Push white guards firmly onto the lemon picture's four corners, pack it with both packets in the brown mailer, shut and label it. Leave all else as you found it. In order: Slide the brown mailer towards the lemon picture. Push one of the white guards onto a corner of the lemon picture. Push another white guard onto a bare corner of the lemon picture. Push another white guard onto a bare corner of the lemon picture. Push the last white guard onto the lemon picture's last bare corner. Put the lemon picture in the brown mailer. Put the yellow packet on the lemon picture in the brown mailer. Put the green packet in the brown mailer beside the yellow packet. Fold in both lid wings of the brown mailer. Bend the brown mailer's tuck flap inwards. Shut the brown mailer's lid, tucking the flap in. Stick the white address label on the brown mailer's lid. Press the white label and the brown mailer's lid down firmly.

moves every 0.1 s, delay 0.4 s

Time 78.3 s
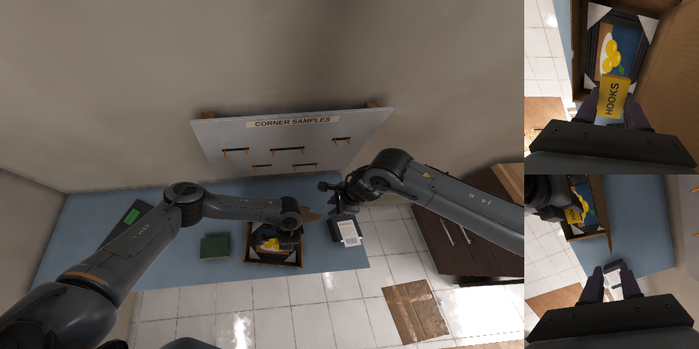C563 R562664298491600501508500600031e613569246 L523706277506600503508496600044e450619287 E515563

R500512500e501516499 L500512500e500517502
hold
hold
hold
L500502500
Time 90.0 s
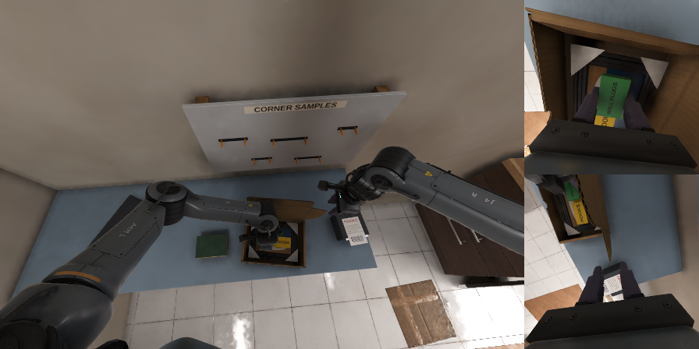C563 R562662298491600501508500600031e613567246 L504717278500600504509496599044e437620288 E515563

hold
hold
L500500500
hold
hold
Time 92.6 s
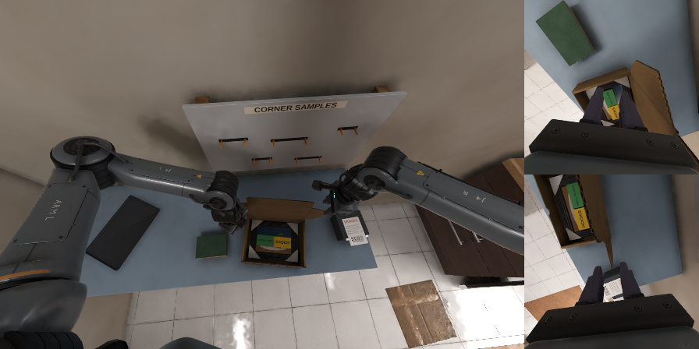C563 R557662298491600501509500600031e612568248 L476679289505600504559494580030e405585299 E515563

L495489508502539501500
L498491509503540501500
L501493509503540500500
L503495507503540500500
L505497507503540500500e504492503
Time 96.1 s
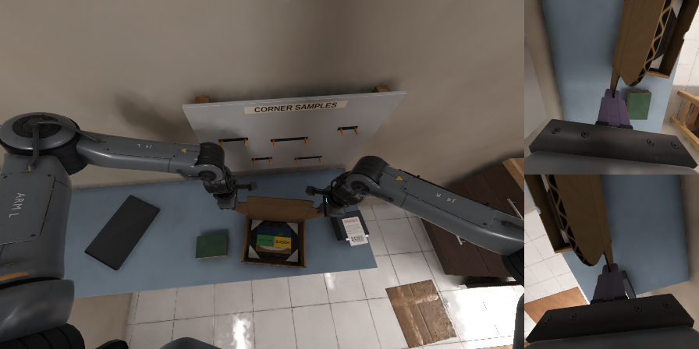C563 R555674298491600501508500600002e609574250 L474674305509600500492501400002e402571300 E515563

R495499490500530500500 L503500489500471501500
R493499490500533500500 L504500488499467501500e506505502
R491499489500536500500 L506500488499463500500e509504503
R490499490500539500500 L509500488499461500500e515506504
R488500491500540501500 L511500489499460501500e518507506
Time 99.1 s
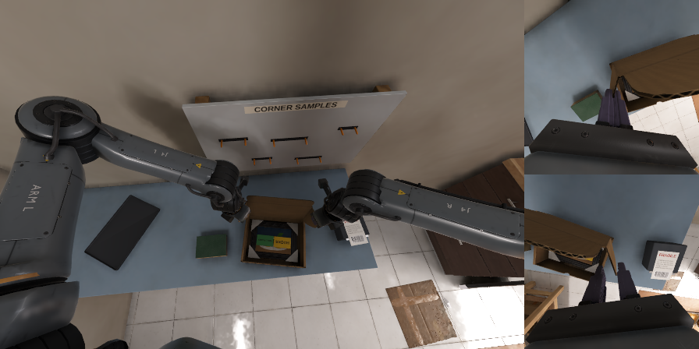C563 R549665289496600507592501540024e609565250 L479673295505600507582500443002e414566303 E515563

R490480500486539509500
R491482502486539510500e509504490
R491484505487539510500
R492487510487539509500
R492490512486539509500
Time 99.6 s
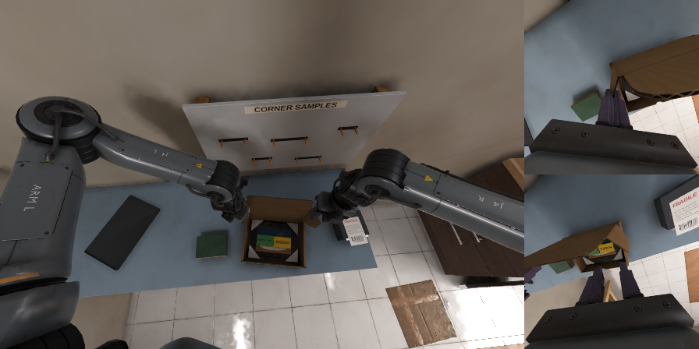C563 R545652287480598493595518475030e612563247 L479673295505600507582500443002e414566303 E515563

R493492515486539510500
R494494518487539510500
R495495519487539509500
R496495518487536509500
R497497511492522506500e504507494
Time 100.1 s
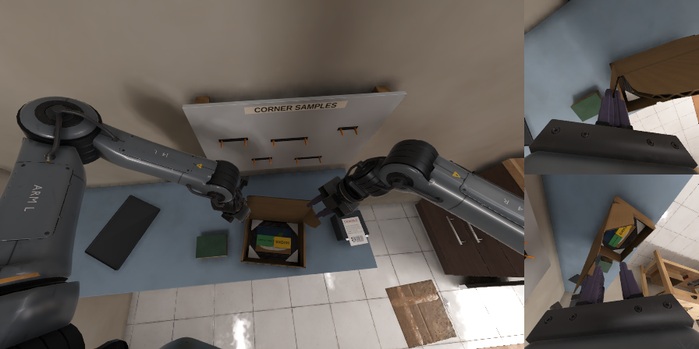C563 R540645292456590493548516414030e617568242 L479674295505600507582500443002e414566303 E515563

Re502498498
R500499500500501500500
hold
R500500500
hold
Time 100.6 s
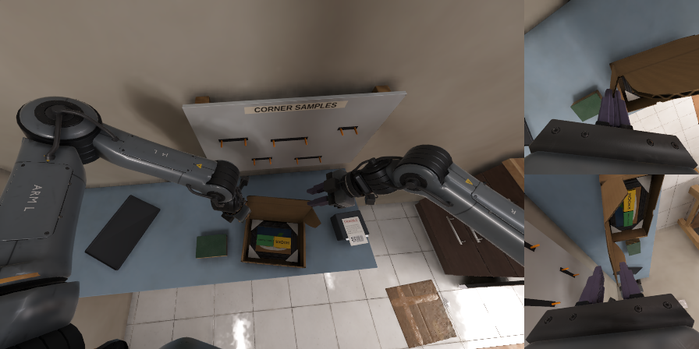C563 R538642300443582505492500400030e621575236 L479673295505600507582500443002e414566303 E515563

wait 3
R499500500
hold
R500500500
hold
R496507500501500500500
R489518500
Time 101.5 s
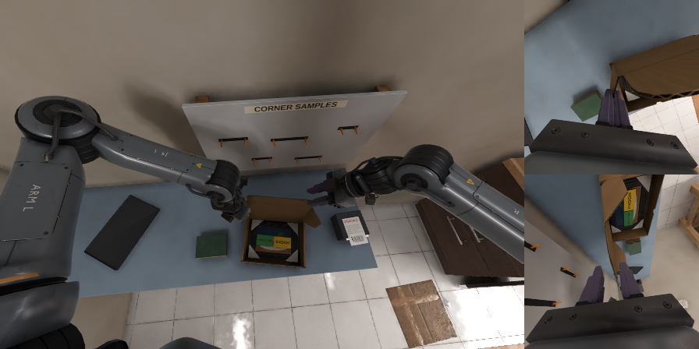C563 R538642300443582505492500400030e621574236 L479673295505600507582500443002e414566303 E515563

R484525500501500500500
R484525502
R488518501501501500470
R495508500
hold
hold
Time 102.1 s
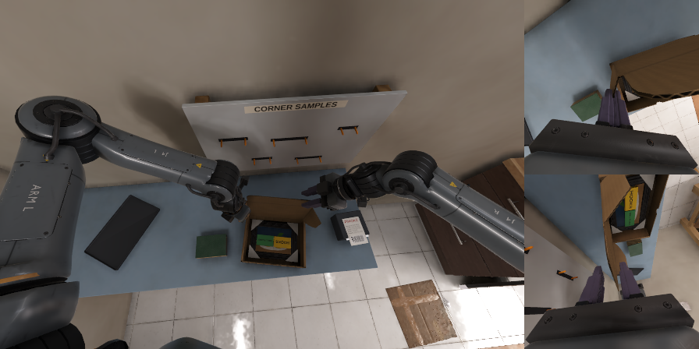C563 R533648300443582506492501400030e619578238 L479673295505600507582500443002e414566303 E515563

R500500500
hold
hold
hold
R500501499505499499500
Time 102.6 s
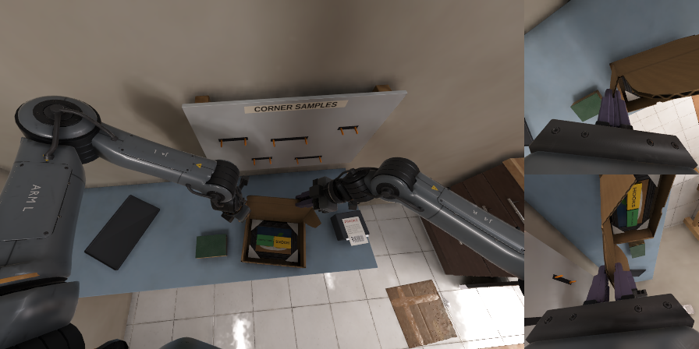C563 R530653300443582507491502400008e618581240 L479673295505600507582500443002e414566303 E515563

R499501496514499498500
R499502492523500498500
R499504490528500498500
R498505489532500498500
R497508489535500498500e516522453
R497509489536500498500e510527453
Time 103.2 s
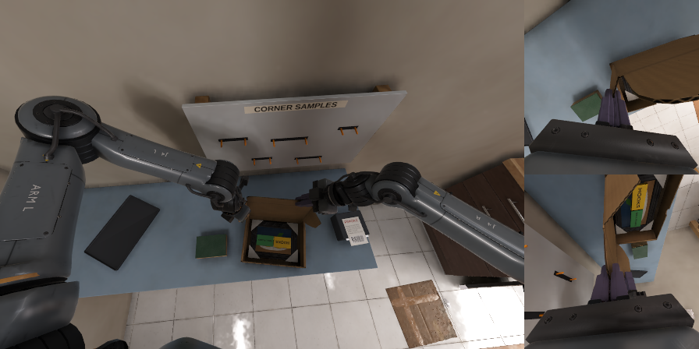C563 R530653300444582514492512401006e620582236 L479673295505600507582500443002e414566303 E515563

R498511491535500498500e503532460
R498512492534501498500
R499515494535501498500
R499515496538501498500
R500515497539501497500
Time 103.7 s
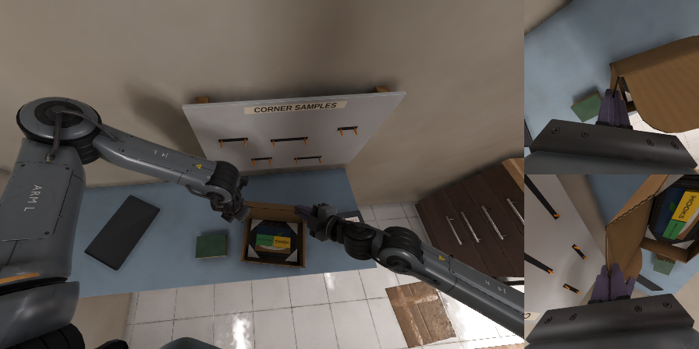C563 R530656294447561559494567426007e629592214 L479674295505600508583500444002e414566303 E515563

R500514498538501496500
R500513500535501496500e467541507
R500511502532500497500
R499510502528500498500
R499508502523500498500
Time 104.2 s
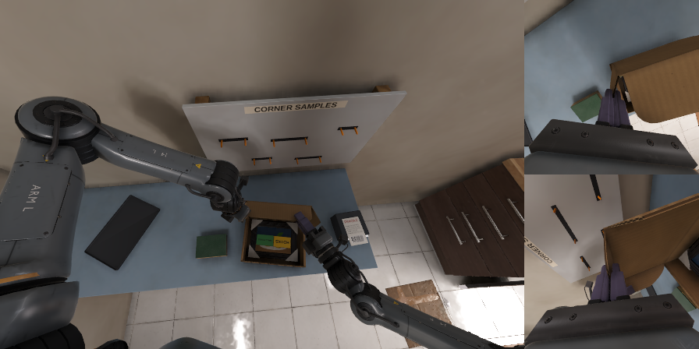C563 R530661291450513585498599484006e622613203 L479673295505600508583500444002e414566303 E515563

R499505501514500499500
R499501500503500500524 L501500499499501500522
R499497499489500501500
R499493498477500502500
R499490499469500503500
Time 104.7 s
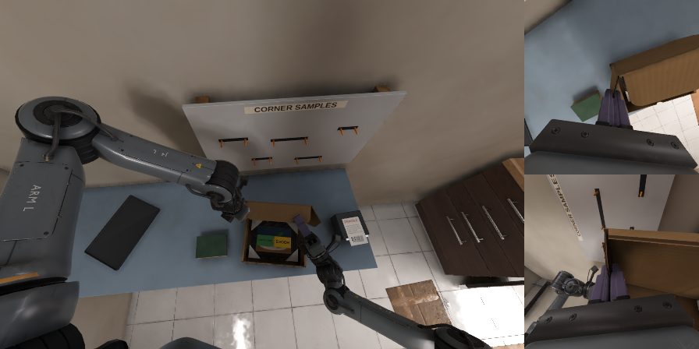C563 R530667292449468580503592539006e604632206 L479673295505600508583500444002e414566303 E515563

R499489499465500503500e537458496
R500488499466499503500e532458499
R501488499469499503500e526461499
R506486494471500502500
R511484487473500502500 L499497500
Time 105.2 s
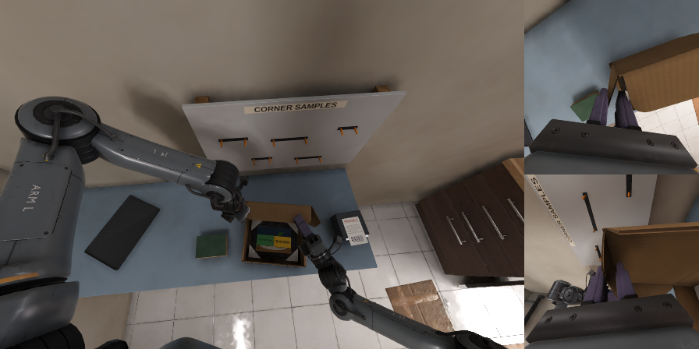C563 R530665291450489586501599514027e613624204 L479673295506600507582499443024e414566303 E515563

R515485483480498500500 L498486499
R515489485487496498540 L495475499
R512498495486491494540 L489477501499498500500
R509505504481486490540 L485485503498496501500
R511507510478484488540 L485489506496490500540
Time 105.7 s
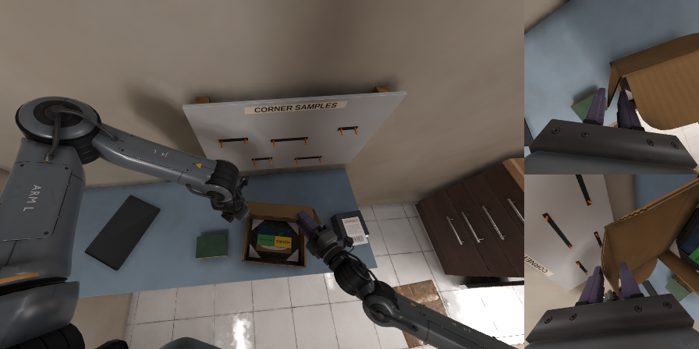C563 R532657288450536579496590457030e628601201 L479673295505600507582499443024e413566303 E515563

R513509511475482486540 L489491508490478500540
R515510513472480484540e484477567 L494492511485468500540
R518508516470480484540 L500492513484464500540
R519507517470480484528 L503494512484464500540e496505498
R516505518473481486500e451475577 L506498510485468500540e498505499
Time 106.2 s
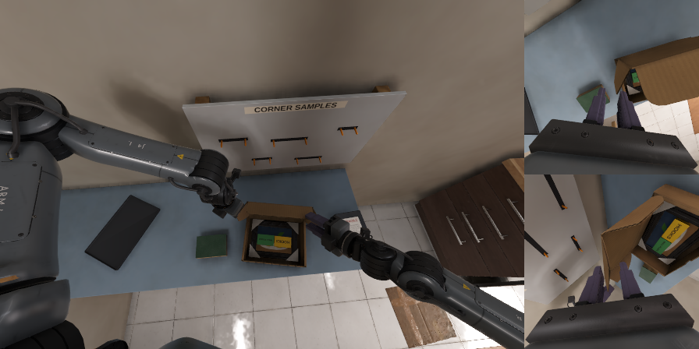C563 R538656286445561557513574434031e633586204 L474664296505600505585498447024e405560301 E515563

R515503522476483488500e441468572 L507500509487472500500
R514502522481487489500e438469560 L509501508488472500500
R507500514490493494500e461484533 L511503509486468500500
R501500505e486495510 L512504509486469500500
L508503505492482500500
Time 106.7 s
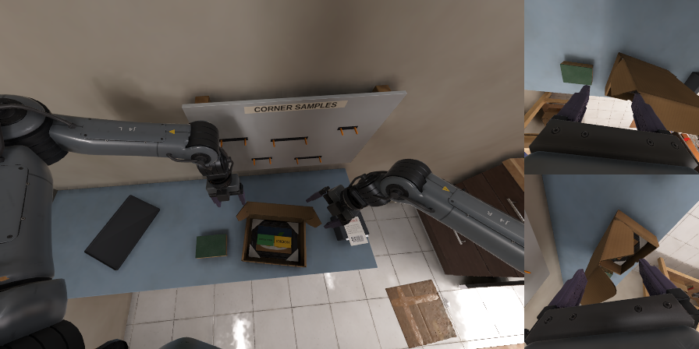C563 R549660294459591492558520421094e617574241 L473659302511597479599492513082e401562299 E515563

hold
hold
hold
R499507498501498499500 L503507497502501499500
R497514495503497499500 L505515494503502499500
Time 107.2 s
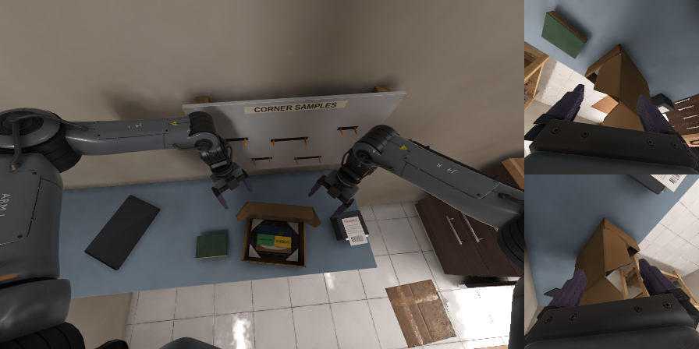C563 R553661300470591472568500427094e601566257 L479661306524591467580501560093e400568299 E515563

R494521492 L505522491502502500500
R493523493501499500500 L507524491
R492520494500498500500 L507519492501502500500
R492514495500496500500 L507513493500504500500
R492508496500496500500 L508508495500504500500
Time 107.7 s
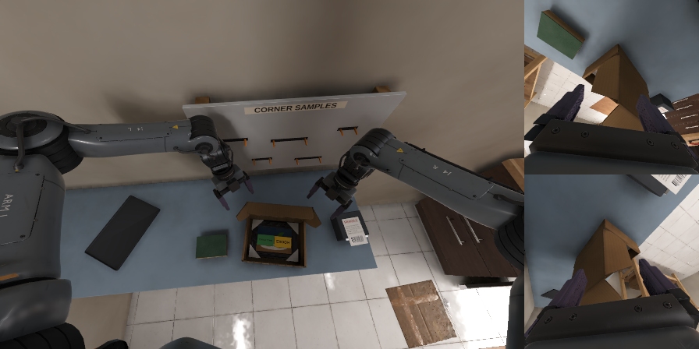C563 R552663300471592472569500428094e601567257 L479663306525592468581499559093e400570299 E515563

R492504497 L508505495
R491502496500503500500 L508502495500497500500
R489501495500508500500 L509500494500492500500
R487500496500512500500 L512500494500488499500
R485500496501513501500 L515500494500487499500
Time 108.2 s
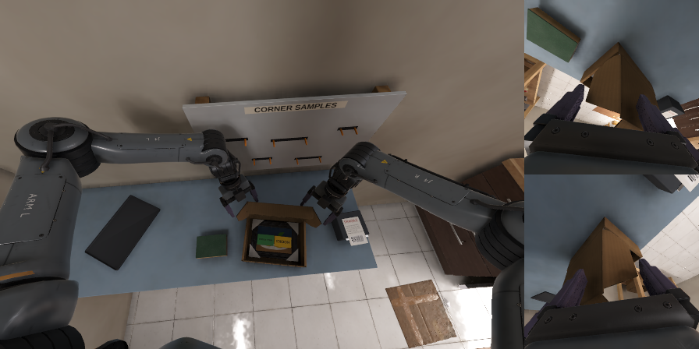C563 R548673296473592472573501432094e599573258 L484673301523592468584498554093e405575301 E515563

R483500497501511501500 L516500494500489499500
R482500497500509501500 L517500494501492499500
R480500498501505501500 L518500495501495499500
R481501497502502502500 L518501493501498498500
R486504491504500505500 L513503488503500494500e496504498
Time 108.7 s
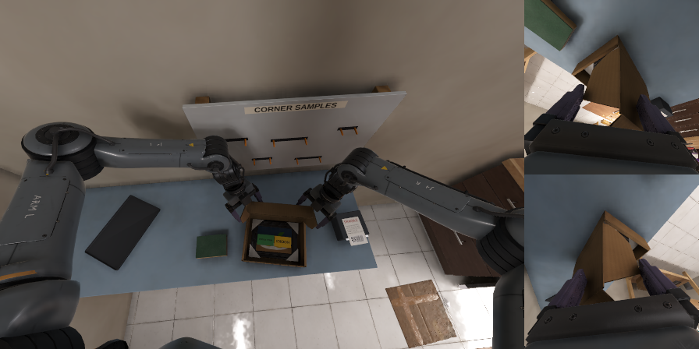C563 R543674294470592476564501423094e602576256 L488674299527592471576498565094e405578300 E515563

R492506484506498508500 L506506483505502491500
R497508481509498508500 L501509479508502490500
R498509481511498507500 L500510480510502491500
R498510481513498505500e522506475 L499510480511502494500
R498511482514499503500e519506476 L499511481512502495500
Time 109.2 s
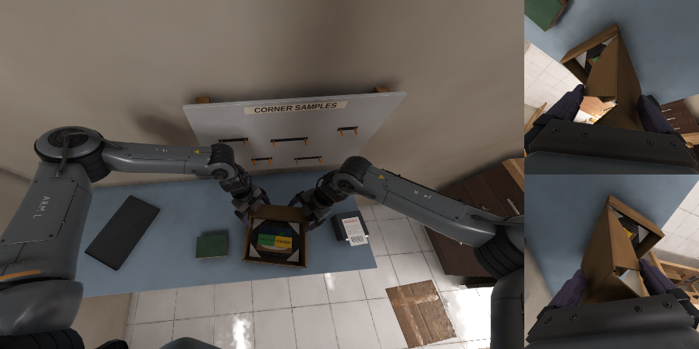C563 R533675291464592484553506416094e605579253 L497674295534591478567493574094e406581300 E515563

R498511482513499502500e517511475 L499512481513502495500
R498511484512499502500e514511477 L498512483512502496500
R499507490508499502500e508507485 L499507489507501498500
hold
hold
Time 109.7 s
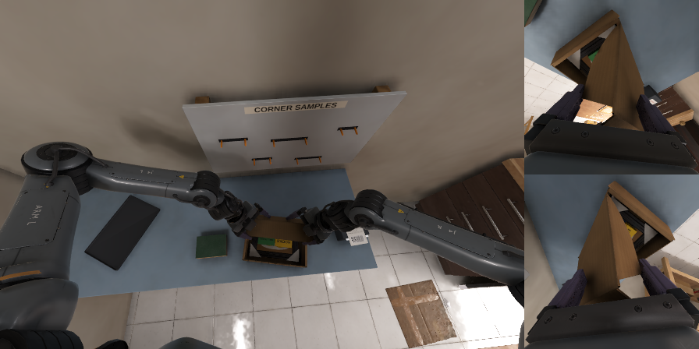C563 R532679281454589502554530421094e617584240 L497679284546588494567470568094e396587295 E515563

hold
hold
hold
R499508493506499501500 L500509493506502498500
R498516485512498501500 L500517486512503496500
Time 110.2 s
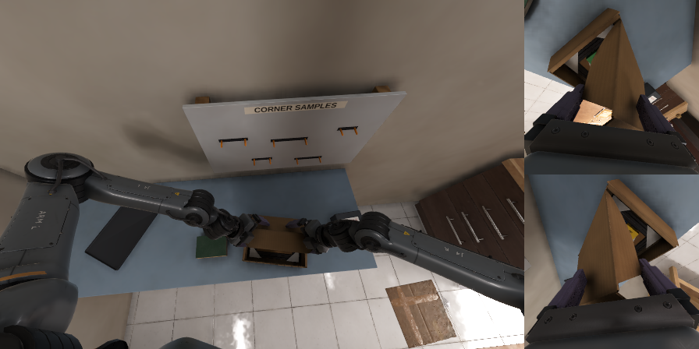C563 R531683277452587512554540426094e621587233 L496682280550587503566460563094e393591292 E515563

R498521480515498502500 L499522480515503496500
R498521484516497502500 L499522483516503496500
R498522487516496502500 L499523486515504495500e497526485
R500521489514494502500 L497522489514506496500
R505513494509490495500 L494514495510510504500
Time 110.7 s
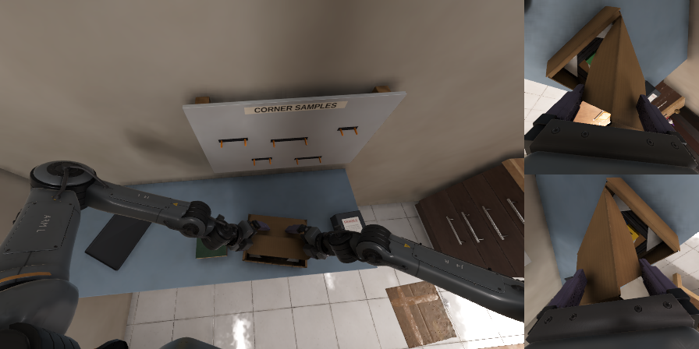C563 R531686274451585519555547431094e623590229 L496686277553584509566452558094e392595290 E515563

R510504498504487487500 L492505500506514514500
R513499503501486482500 L490500505505516520500
R514497502500485479500 L490498504504516522500
R511495502499485478500e487483536 L491497503503515523500
R508495503499487479500 L493496504503513521500
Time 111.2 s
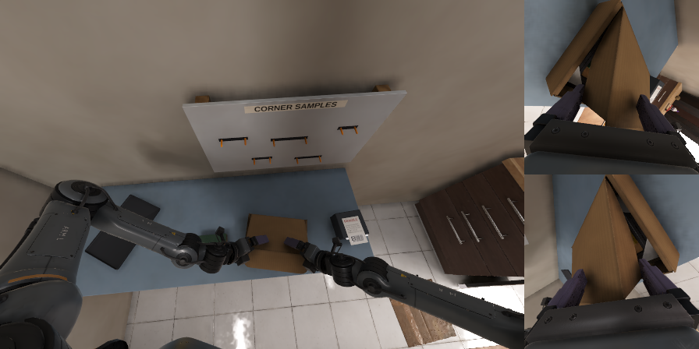C563 R531696267448578534561562451094e625598218 L496696270559577524568437537094e390607284 E515563

R506497503499492487500 L496497504502508514500
L498500501500503506500
hold
hold
hold
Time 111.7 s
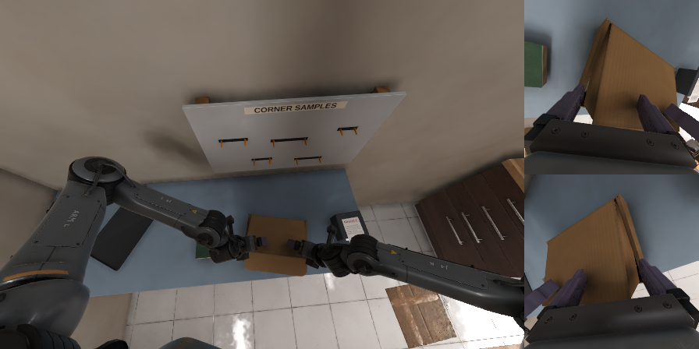C563 R537695268471593523589535471094e620591233 L491695272533593518593465511094e404599294 E515563

hold
L500487507500503503500
L501473513499503505478e513478512
L505470509496492503500e518479512
L508475497492480501500
R500500499 L511484487489470499500
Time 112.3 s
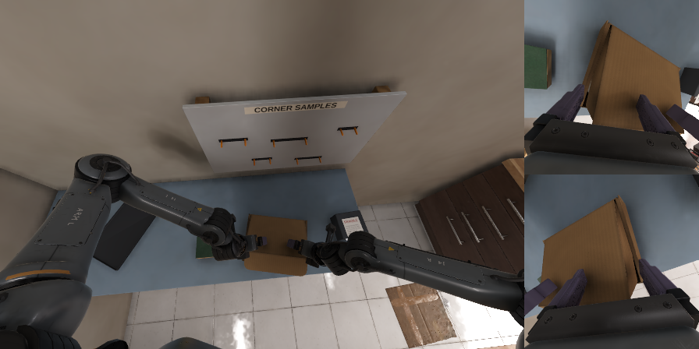C563 R537695268474594522591531473094e619591235 L491694273529594517595469508094e408598296 E515563

L513492482487464498500
L514498479486461497500
L515502480486461497500e517513498
L515504480486461497500e514514497
L515504480486461497500e510517495
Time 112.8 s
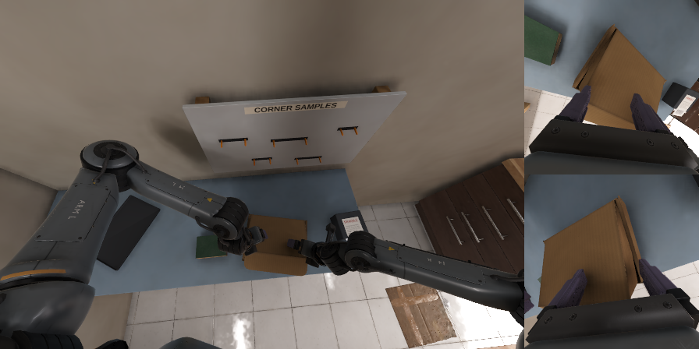C563 R537694268474594522591531473094e619591235 L494681272522597512588475541072e416592300 E515563

L513506481487464497500e506518493
L511509484489470498500e503517493
L506515491494482499500e500516493
R500498501 L502518497498494499500e497512494
R503484509497501498500 L500512499
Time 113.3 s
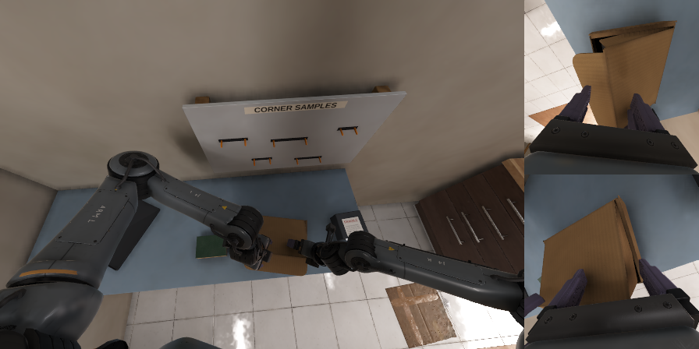C563 R537694268474594522591531473094e619591235 L503683261523597502534490593072e425600299 E515563

R505471519493503497460
R503473530488508499460
R498484535484514502460
R490501538485523506460e478501524
R484517538489531508460
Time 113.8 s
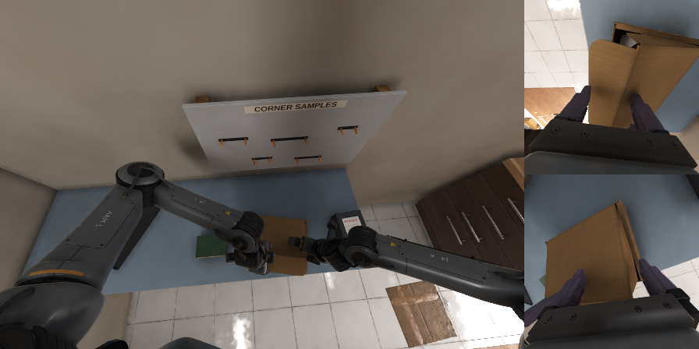C563 R538691270475595520591530472094e618588236 L505689258524597499513498599072e425607296 E515563

R481524537490535509460
R481524537490536509460
R481524539491536509460
R481525537492535509460
R481525529493528507500
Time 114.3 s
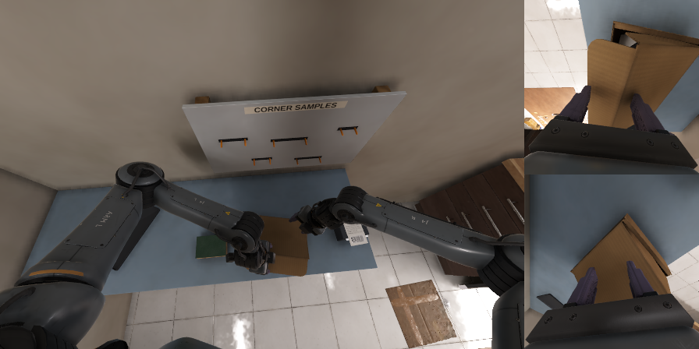C563 R534689290471596506568525431054e609586248 L505689258524597499513497599072e425607296 E515563

R481525519495520505460
R479524508498511503500
R479525500
R478524497
R480523496
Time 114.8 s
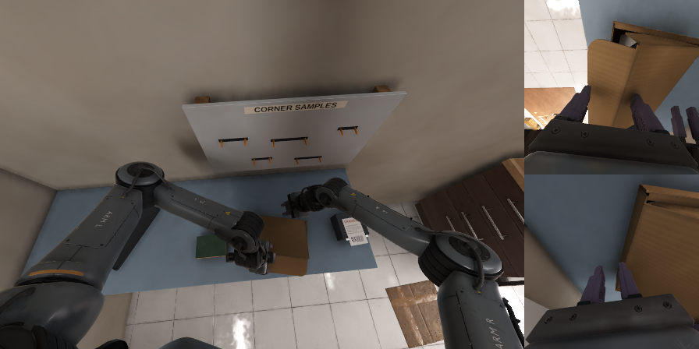C563 R523702309461592510513517402020e595602252 L505689258524597499513497599072e425607296 E515563

R488514497
hold
R501500501
hold
R499500499 L500501500
